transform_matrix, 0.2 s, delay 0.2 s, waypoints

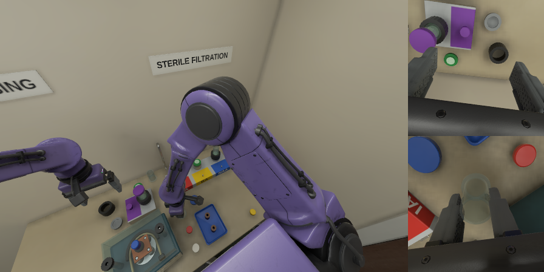R 354 -56 54, 0 0 -100, -90 44 0, 34. L 471 161 232, 0 0 -100, 7 100 0, 94. Base. Camera 122 -41 696, 63 -36 -69, -50 -87 0
right matrix: -0.443 -0.897 -0.001 0.354 -0.897 0.443 0.000 -0.056 0.001 0.001 -1.000 0.054; gripper: 0.034
left matrix: -0.997 0.074 -0.001 0.471 0.074 0.997 0.001 0.161 0.001 0.001 -1.000 0.232; gripper: 0.094
base: 0.000 0.000 0.000

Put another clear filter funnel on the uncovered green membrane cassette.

right matrix: -0.545 -0.838 0.001 0.395 -0.838 0.545 0.001 -0.097 -0.001 0.000 -1.000 0.130; gripper: 0.031
left matrix: -0.997 0.074 -0.001 0.470 0.074 0.997 0.001 0.160 0.001 0.001 -1.000 0.233
